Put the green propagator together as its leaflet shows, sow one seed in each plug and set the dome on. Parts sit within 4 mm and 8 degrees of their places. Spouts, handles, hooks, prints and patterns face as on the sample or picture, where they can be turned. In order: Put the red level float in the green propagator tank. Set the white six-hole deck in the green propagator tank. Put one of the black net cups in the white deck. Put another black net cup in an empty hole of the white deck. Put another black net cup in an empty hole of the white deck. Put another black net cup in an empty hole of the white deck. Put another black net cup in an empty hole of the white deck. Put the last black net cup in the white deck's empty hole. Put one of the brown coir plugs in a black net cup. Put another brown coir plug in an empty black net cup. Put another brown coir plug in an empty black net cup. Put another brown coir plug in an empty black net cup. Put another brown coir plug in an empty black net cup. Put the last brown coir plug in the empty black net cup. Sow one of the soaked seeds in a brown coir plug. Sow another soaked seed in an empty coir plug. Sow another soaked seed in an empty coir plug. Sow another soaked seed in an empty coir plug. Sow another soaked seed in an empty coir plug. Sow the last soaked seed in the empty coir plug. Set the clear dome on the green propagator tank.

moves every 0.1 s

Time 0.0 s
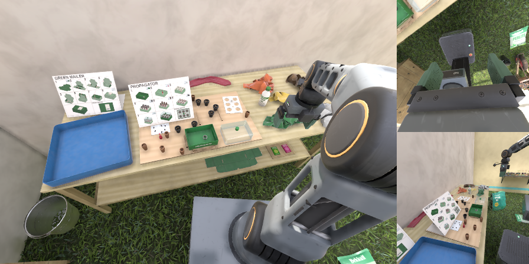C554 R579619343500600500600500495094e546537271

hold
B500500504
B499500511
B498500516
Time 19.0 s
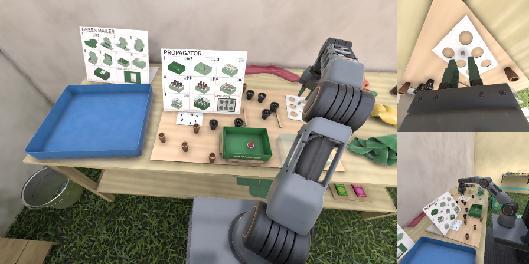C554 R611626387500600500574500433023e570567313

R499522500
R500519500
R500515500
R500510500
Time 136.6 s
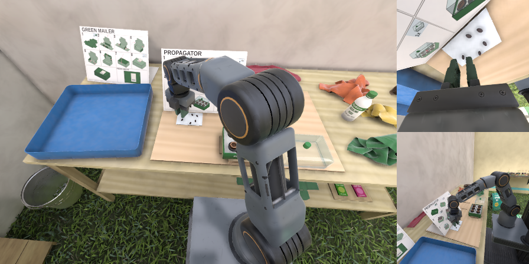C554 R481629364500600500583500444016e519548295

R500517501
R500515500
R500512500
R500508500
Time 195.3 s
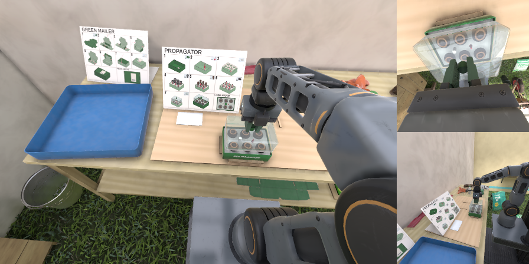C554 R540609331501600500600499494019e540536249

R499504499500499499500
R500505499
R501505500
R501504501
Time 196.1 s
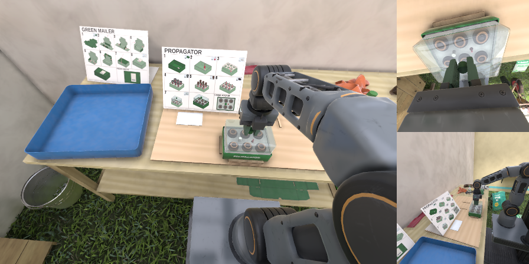C554 R540614331501600500600499495019e540536251

R500505500
R500503500
R500499500
R500499500
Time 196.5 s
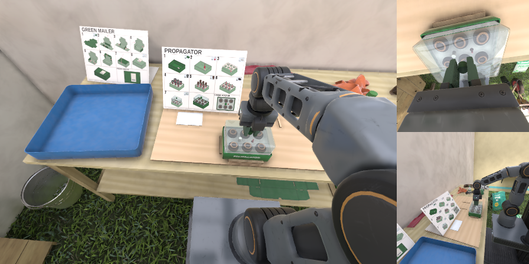C554 R540614331501600500600499495019e540536251

hold
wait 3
R500500500500500500511
hold
hold
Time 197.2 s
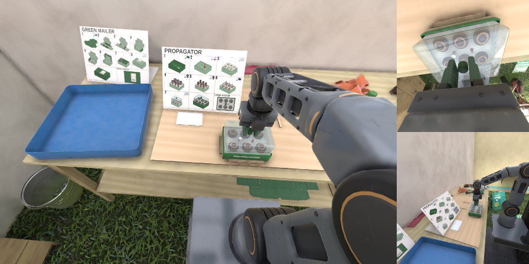C554 R539614331501600500600499495029e540536251

hold
hold
R500494500
R500487500
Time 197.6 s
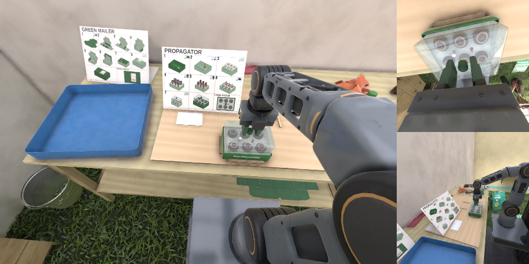C554 R539612331501600500600499495030e540536251

R500480500
R500474499
R500467499
R500462500
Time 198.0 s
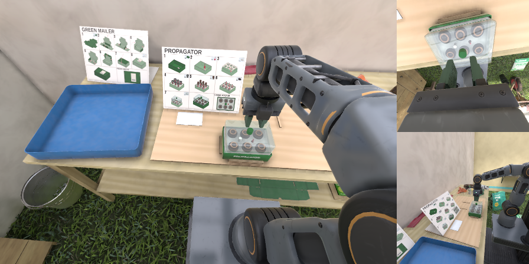C554 R539600331501600500600499495030e540536247

R500464501
R500470500
R500479500
R500485500
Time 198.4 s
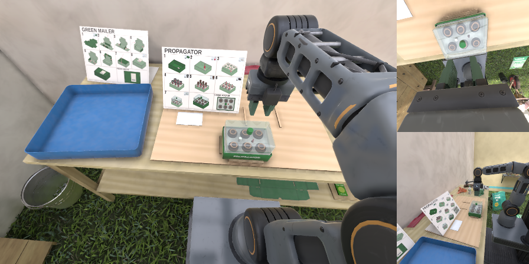C554 R539588331501600500600499495030e540536246

R500492500
hold
hold
hold
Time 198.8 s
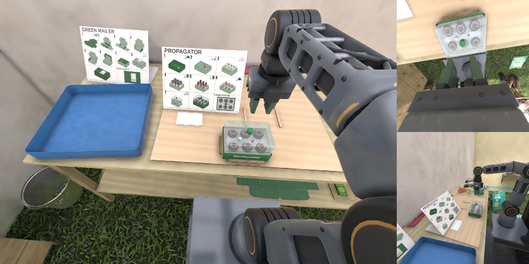C554 R539587331501600500600499495030e540536246

hold
hold
hold
hold
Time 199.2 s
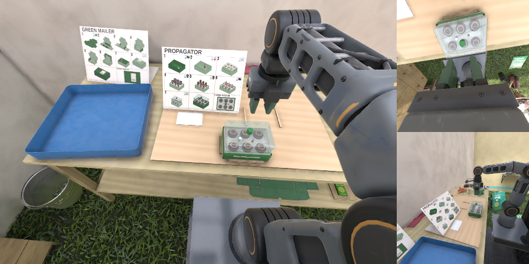C554 R539587331501600500600499495030e540536246

done
